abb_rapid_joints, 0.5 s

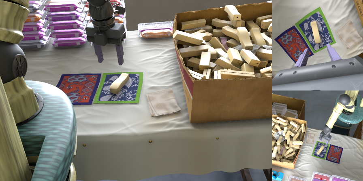R joints 16 38 -9 121 20 17 -22, 462 -174 870, 10 -4 -99, -36 -93 0, 60. Torso joints 672. Camera -542 -296 1388, 84 4 -54, 0 -100 -7
MoveAbsJ [16.4,37.7,-9.1,120.9,20.3,16.8,-21.7], vmax, fine, tool0;
g_MoveTo 60.2;
Set_torso [671.8];

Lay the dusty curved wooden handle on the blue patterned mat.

Stop;
